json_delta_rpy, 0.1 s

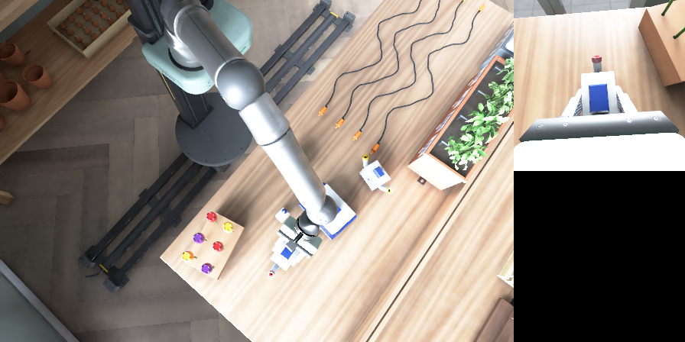R 674 -310 46, 3 -59 -81, -100 -4 0, 56. Base. Camera 633 -375 1038, -18 20 -96, 77 64 -1

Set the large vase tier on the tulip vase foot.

{"arm": {"position": {"x": 0.7, "y": 3.3, "z": 5.3}, "rotation": {"roll": 0.3, "pitch": -0.2, "yaw": 1.3}, "grip": 0.41}}
